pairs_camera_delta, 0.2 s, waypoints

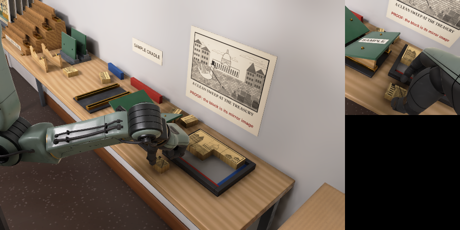R -33 120 903, -22 70 68, 73 -35 59, 25, tips 20 26 149, 20 87 150, 8 52 90, -13 48 79. Base. Camera 646, 5 -84 -55

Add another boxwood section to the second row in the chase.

position x=-1 y=+15 z=+9 rotation rx=+0.3 ry=+0.2 rz=+0.3 grip=-1 thumb thumb_x=+0 thumb_y=+0 thumb_z=+0 index index_x=+0 index_y=+0 index_z=+0 middle middle_x=+0 middle_y=+0 middle_z=-1 ring ring_x=+0 ring_y=+0 ring_z=+1 | base forward=+0 left=+0 turn_left=+0.0
